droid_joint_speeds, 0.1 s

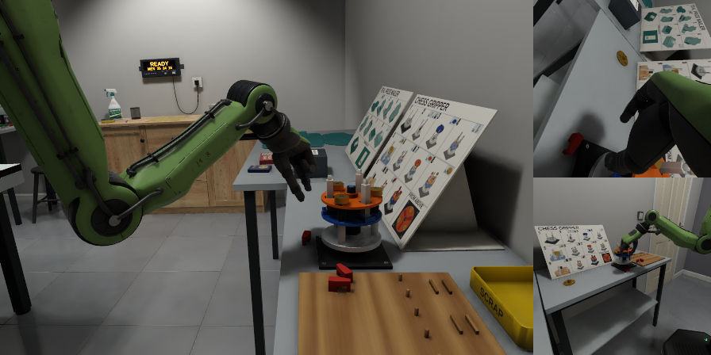R joints 10 -7 112 -80 -43, 532 -128 116, 21 -30 -93, 83 56 0, 28, tips 14 17 124, 15 77 125, 7 44 74, -10 40 66. Torso joints 765. Base. Camera 55 -676 352, 56 78 -27, 81 -59 -5

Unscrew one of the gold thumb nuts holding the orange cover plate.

[0.38, 0.16, 0.16, -0.55, 0.27, 0.71, 0.000, 0.000, 0.000, 0.000, 0.000, 0.000, 0.000, 0.000, 0.000, 0.000, 0.000, 0.000, 0.000, 0.000, 0.000, 0.00]
